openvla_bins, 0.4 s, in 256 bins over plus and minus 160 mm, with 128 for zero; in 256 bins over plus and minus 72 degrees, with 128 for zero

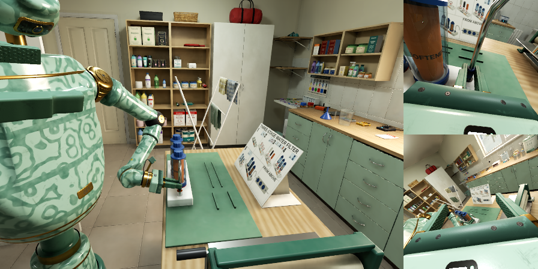R -174 -66 238, 62 -18 76, 70 55 -45, 110. L -98 214 913, 95 22 25, 17 33 -93, 16. Base. Camera 608, 2 -94 -33

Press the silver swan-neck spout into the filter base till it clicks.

128 128 128 128 128 128 255 128 134 129 128 128 128 1 128 128 128
